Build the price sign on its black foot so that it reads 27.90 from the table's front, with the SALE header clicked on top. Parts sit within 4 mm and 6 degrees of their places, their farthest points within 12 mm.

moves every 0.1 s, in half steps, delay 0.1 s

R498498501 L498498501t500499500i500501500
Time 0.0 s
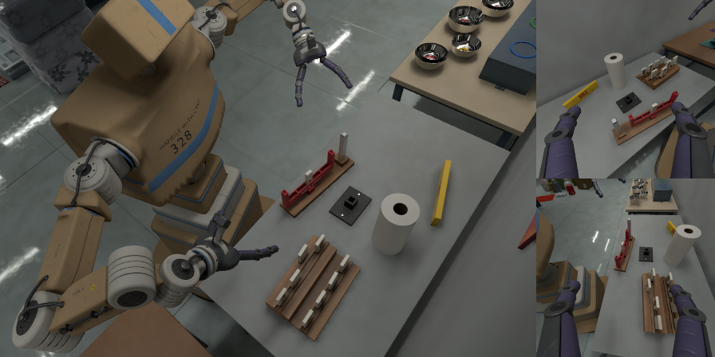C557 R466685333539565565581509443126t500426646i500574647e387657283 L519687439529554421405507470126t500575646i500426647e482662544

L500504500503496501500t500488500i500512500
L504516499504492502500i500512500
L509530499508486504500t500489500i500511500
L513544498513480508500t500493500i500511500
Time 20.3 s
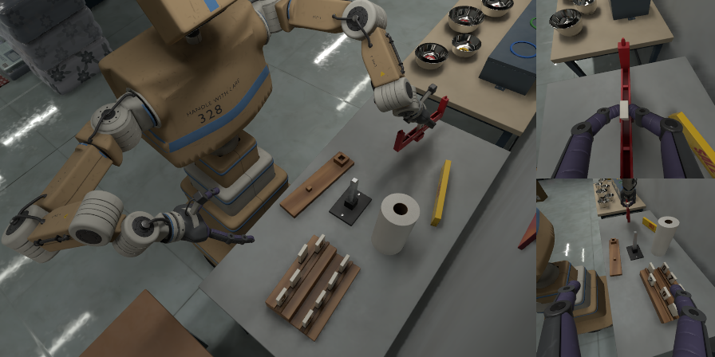C557 R460685346560565547556509417126t500426646i500574647e365657326 L600728444548579539563500422004t500509645i500489645e543644455

B519548497
B517544497
B514537497
B512532497
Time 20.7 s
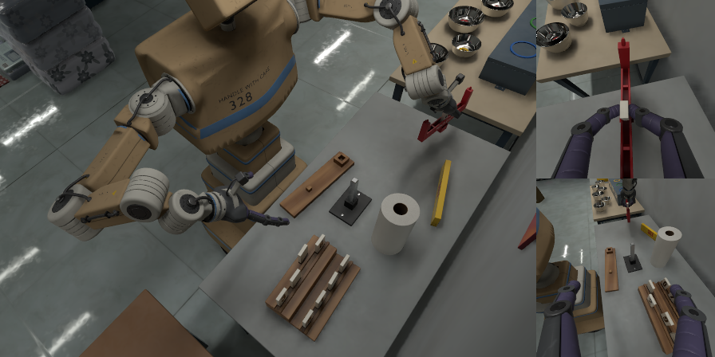C557 R479685355560565547555509417126t500426646i500574647e384657336 L620728452548579538562500422004t500509645i500489645e564644464

B510525498
R498498501 B507517499
B504509499
hold
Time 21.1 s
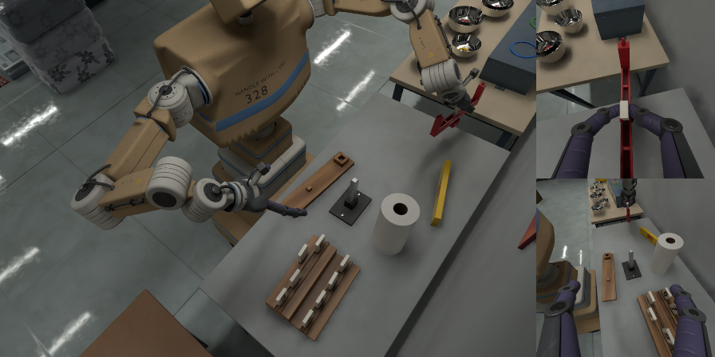C557 R488685360560565546554509417126t500426646i500574647e394657342 L629728455548579538562500421004t500509645i500489645e575644469

hold
hold
hold
hold
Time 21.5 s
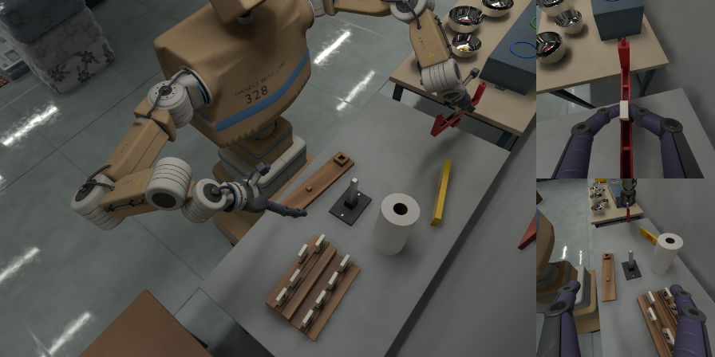C557 R488685359561565546554509416126t500426646i500574647e395657342 L629728455549579538562500421004t500509645i500489645e576644469

L496490501500506500500
L488480496500514500500
L479470490500524500500
L471468486500530500500
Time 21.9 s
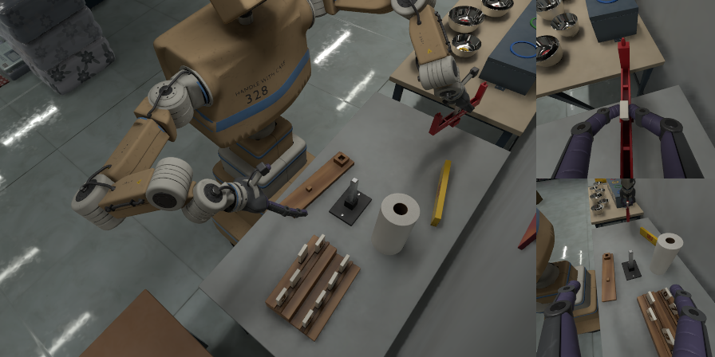C557 R488685359561565546554509417126t500426646i500574647e395657342 L628726454551579535556500417004t500509645i500489645e576641470

L466466482500534500500
L461468479501536502500
L461470479501534502500
L461472479501534502500t500471482i500543467
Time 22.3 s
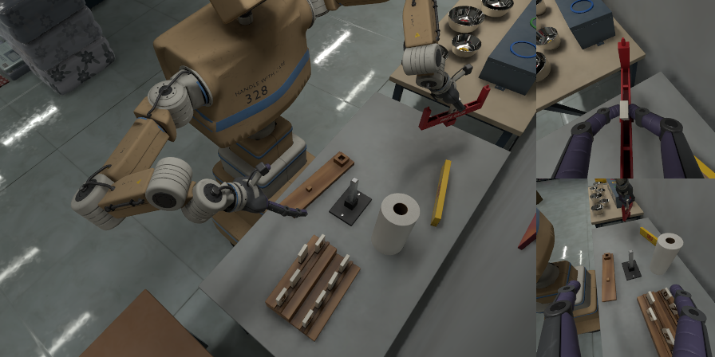C557 R488685359561565546554509417126t500426646i500574647e395657342 L620719449558578521533501406004t500509645i500489645e576632475

L460472477500536500500
L460474477498536501500
L460474477501536502500
L461474476501536502500
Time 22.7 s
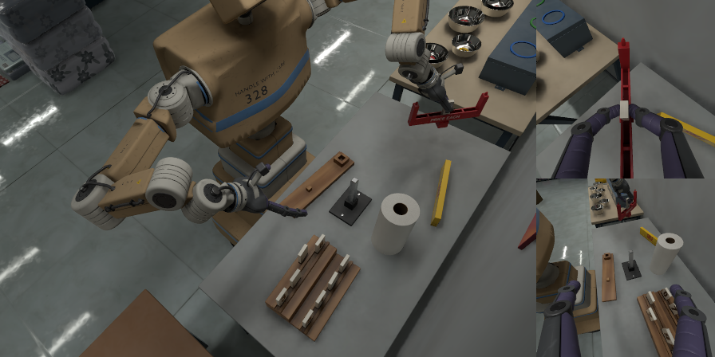C557 R488685359561565546554509417126t500426646i500574647e395657342 L612714443562579505507501400004t500509645i500489645e575625479

L461474476500536500500
L460476477500536500500
L460476477501536502500e491476516
L460476474501536502500
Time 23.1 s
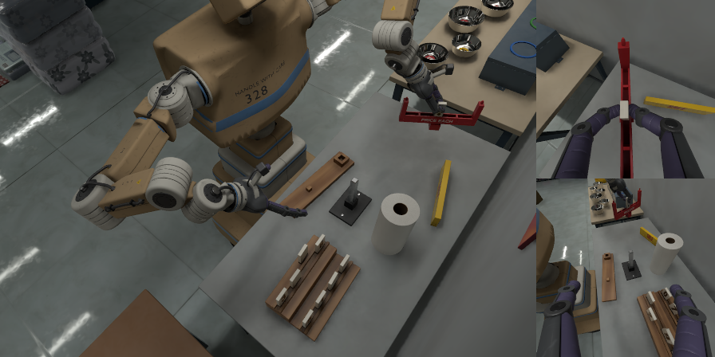C557 R488685359561565546554509417126t500426646i500574647e395657342 L603709437561579489480502402004t500509645i500489645e573620483

L459476475500536500500
L460478477500536500500
L461478476500536500500
L460478474500536500500e509500523
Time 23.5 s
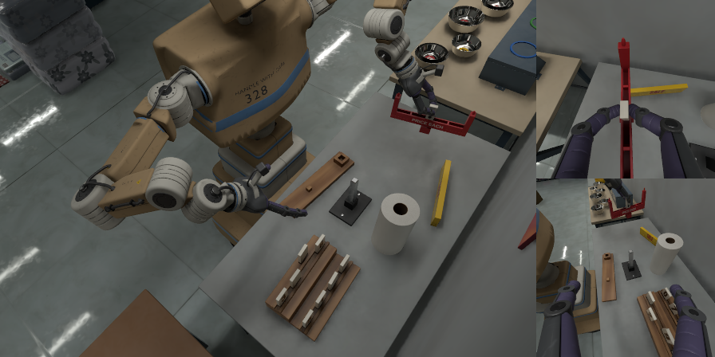C557 R488685359561565546554509417126t500426646i500574647e395657342 L594704431556579473454502411004t500509645i500489645e572615487

L460480474498536501500e516510523
L461480476500536500500e516508523
L461480476500536500500
L459480475501536502500
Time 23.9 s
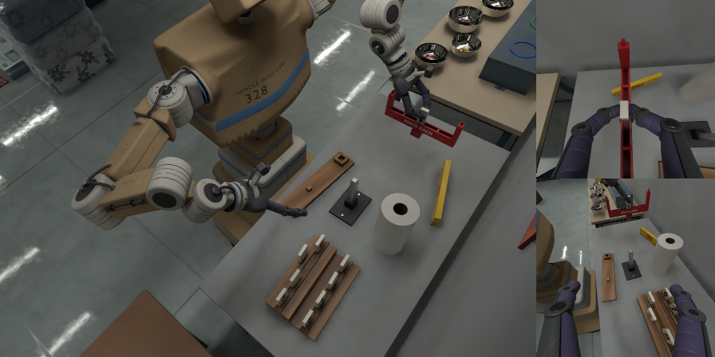C557 R488685359561565546554509417126t500426646i500574647e395657342 L586700424547579460432503427004t500509645i500489645e574615491

L460480474500536500500
L459480472500536500500
L459482472498536501500
L460482474498536501500
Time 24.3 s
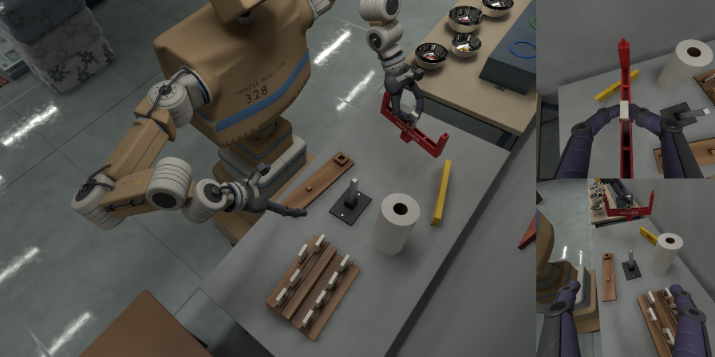C557 R488685359561565546554509416126t500426646i500574647e395657342 L576696418535579449415503448004t500509645i500489645e575615495

L460484474500536500500
L460484474500536500500
L459484472500536500500e504506502
L459486472500536500500e503506498
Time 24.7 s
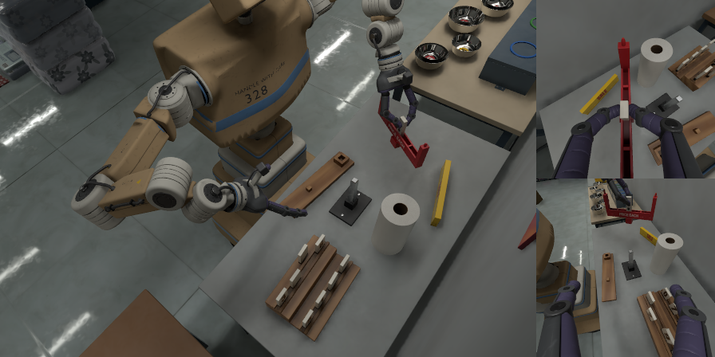C557 R488685359561565546554509416126t500426646i500574647e395657342 L567693411520579442404503472004t500509645i500489645e577617497

L460486474500536500500e504508495
L459488472498536501500e506510491
L459490472498536501500
L459490472500536500500
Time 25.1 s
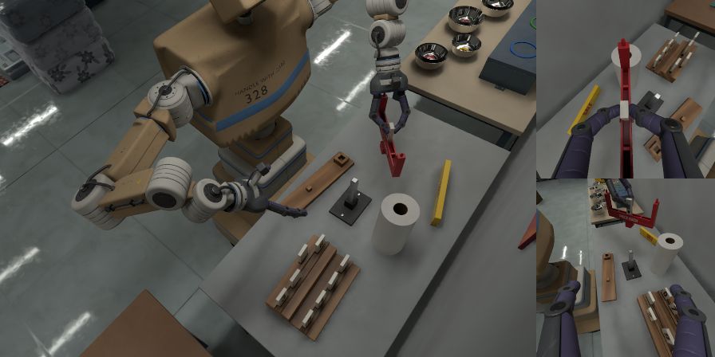C557 R488685359561565546554509416126t500426646i500574647e395657342 L558691405504579439400504499004t500509645i500489645e577618496

L458492471500536500500
L458494471498536501500e495506475
L459500472498536501500e492506471
L460502474499536498500
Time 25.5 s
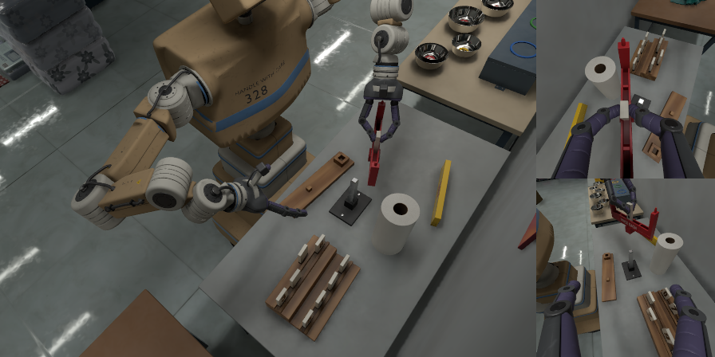C557 R488685359561565546554509416126t500426646i500574647e395657342 L548690398487579440403504526004t500509645i500489645e577619491

L463510475500536500500
L463518475498536501500
L472526481498534501500
L481530486500530500500
